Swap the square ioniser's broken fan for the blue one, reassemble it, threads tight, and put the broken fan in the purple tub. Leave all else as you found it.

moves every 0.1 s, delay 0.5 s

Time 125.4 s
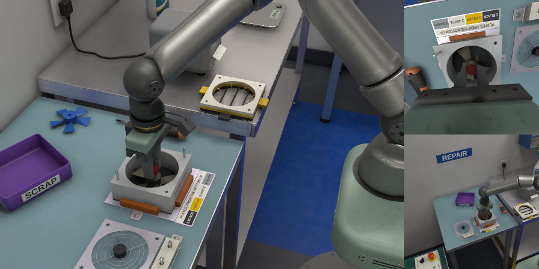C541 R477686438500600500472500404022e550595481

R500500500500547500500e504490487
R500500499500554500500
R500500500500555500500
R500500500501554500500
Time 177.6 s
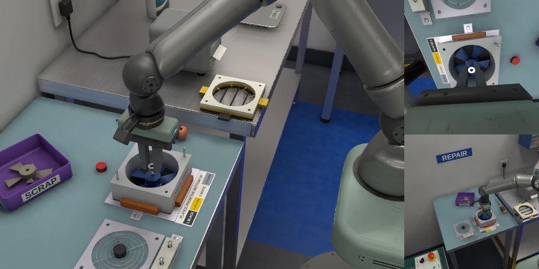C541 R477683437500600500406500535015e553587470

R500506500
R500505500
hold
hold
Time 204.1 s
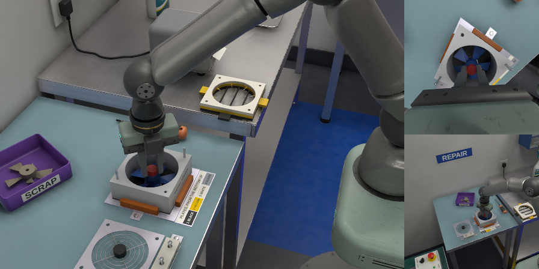C541 R477686438500600500598500520022e555583448

hold
hold
R500500501500500500500
R500500500500496500513
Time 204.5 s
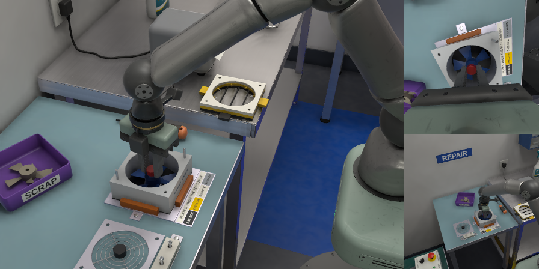C541 R477686438500600500575500434022e556583441

R500500500500477500500
R500500500500456500500
R500500501500448500500
R500500500500446500500
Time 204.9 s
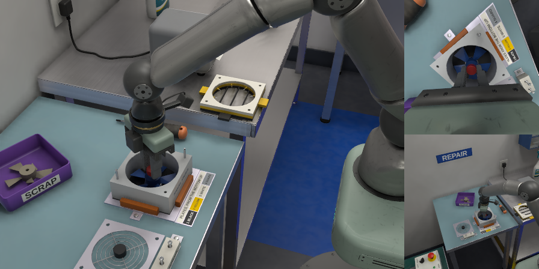C541 R477686438500600500562500421022e556583440

R500500500500446500500e498501517
R500500500500446500500
R500500501500446500500
R501500500500445500500
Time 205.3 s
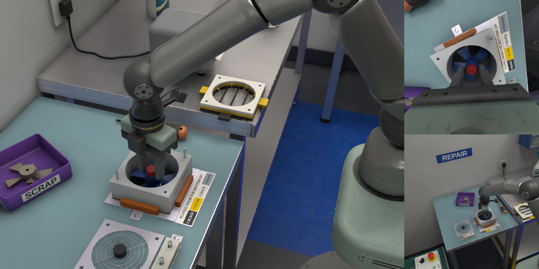C541 R477686438500600500590500456035e556583444

R500501500500445500500
R500500500500446500500
R500500500501446500500
R500500500501446500500
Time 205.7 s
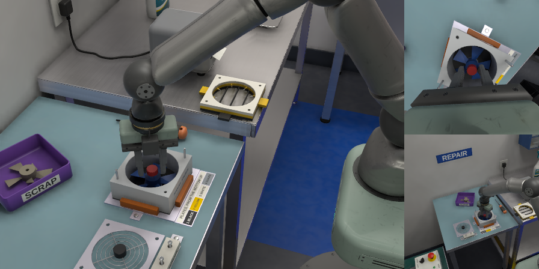C541 R477686438499600500597501526035e555583449

R500500499500446499500
R500500500500446499500
R500500500500446500500e497505519
R500500500500446500500
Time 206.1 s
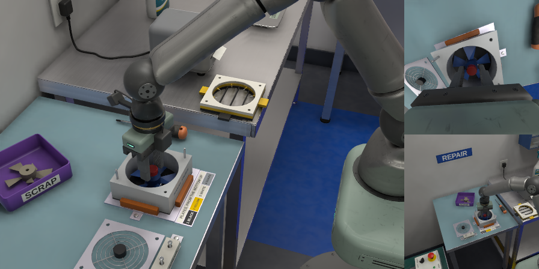C541 R477686438500600500545500589035e555583455

R500500501500445500500
R500500500500446500500
R500501500500446500500
R500501500500445500500
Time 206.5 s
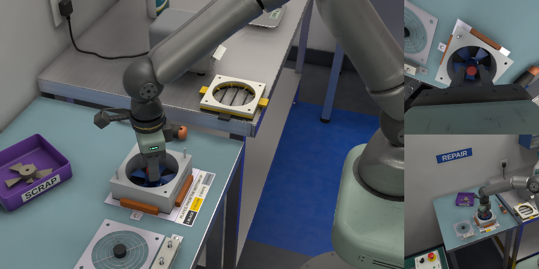C541 R477686438500600500456500590035e553585463

R500500500500446500500
R500500500500446500500
R500500500500446500500
R500500500500449500500e495512519
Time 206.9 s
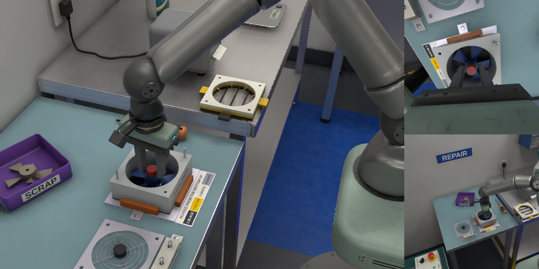C541 R477686438500600500407500537035e552587468

R500500500500468500500
R500500500500492500465
R500500499500520500500
R500500500500544500500
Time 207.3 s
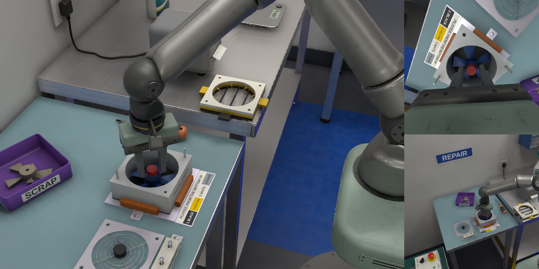C541 R477686438500600500410500456035e551591475

R500500500500553500500
R500500500500554500500
R500500500500555500500
R500500500500555500500
